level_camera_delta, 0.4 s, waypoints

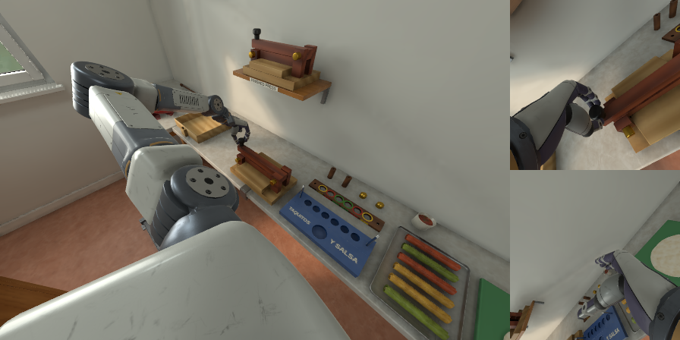R 493 265 -12, -21 9 97, 95 27 18, 96, tips 15 -12 123, 21 106 124, 4 106 125, -13 107 122, -28 104 102. L -65 482 659, 4 100 -2, -78 2 -63, 25, tips 14 -27 124, 23 -67 125, 6 -68 125, -11 -43 56, -22 -42 51. Base. Head 63 46. Camera 632, 0 72 69, 100 0 0

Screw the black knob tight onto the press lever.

R500500500500500500500 L499501501500577500485t500486496i500504499m500509497r500500500l501501500 B500500500 E499500
